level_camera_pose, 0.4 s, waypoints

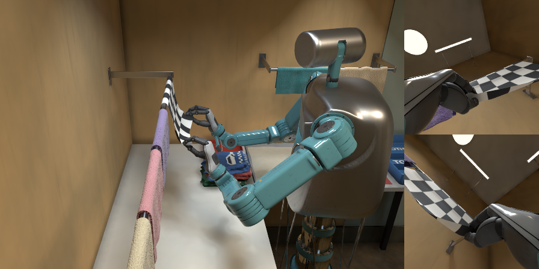R -56 621 1427, -99 -15 -2, 15 -99 0, 0, tips 15 43 123, 22 53 126, 5 52 124. L -54 620 1168, -91 -16 38, -14 99 6, 0, tips 15 -44 122, 22 -55 125, 4 -52 123. Base. Camera 986, 0 45 89, 100 0 0
R486655607401485498515401500000t500500500i500500500m500500500 L487655542409484538486599506000t500500500i500500500m500500500 B500500500

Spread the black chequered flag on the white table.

R491660603400502495498400499000t502511495i499491496m500497499 L492660538409502541502600499000t501491497i498510496m500502499
